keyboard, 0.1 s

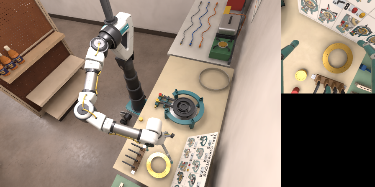R -11 1076 295, 11 99 -12, -51 -5 -86, 175, tips 0 -99 198, 86 50 198, -86 50 198. Base. Camera 1222, -12 82 56, 99 14 0

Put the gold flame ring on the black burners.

> a8 f11 s15 i2 e1 j1
